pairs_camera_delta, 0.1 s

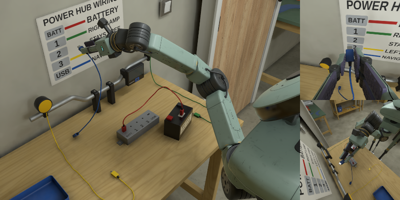R -222 -183 1107, -76 4 65, 54 -51 66, 17. Camera 1823, 0 -78 -62

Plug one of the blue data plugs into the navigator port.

position x=+26 y=+10 z=+47 rotation rx=-2.0 ry=+5.7 rz=+0.4 grip=-17
